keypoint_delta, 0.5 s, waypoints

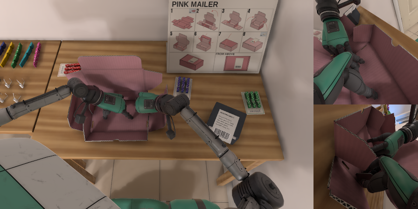R -47 755 414, -3 85 52, -100 -2 -2, 0, tips 14 39 124, 25 52 125, 3 50 124, -10 42 56, -22 42 51. L -155 767 371, 0 100 2, -100 0 2, 64, tips 15 8 124, 13 -98 126, 6 -45 63, -10 -42 56, -22 -41 51. Base. Camera 781, 0 87 49, 100 0 0

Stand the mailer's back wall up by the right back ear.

R500509503501503495501504495t506524490i495487493m502490495r500500500l501499501 L490462497522499496471500500t500481503i502512503m500499499r500500500l500499500 B500500500
